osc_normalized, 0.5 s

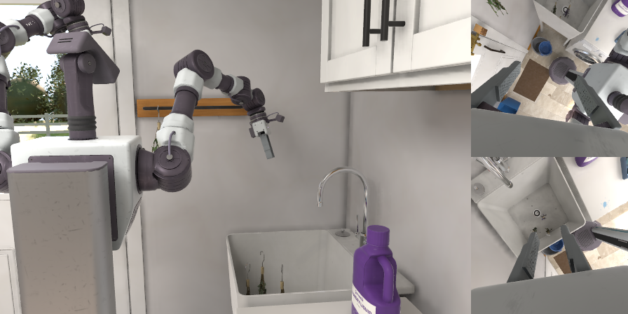R 437 -554 717, -21 -26 -94, -95 30 13, 40. L 357 20 1009, 13 -30 -94, -96 -28 -4, 104. Camera -876 -302 932, 98 -9 -15, -9 -100 -1

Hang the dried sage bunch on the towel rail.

[0.199, -0.139, -0.591, 0.068, 0.007, 0.566, 0.23, 0.000, 0.000, 0.000, 0.000, 0.000, 0.000, -1.00]
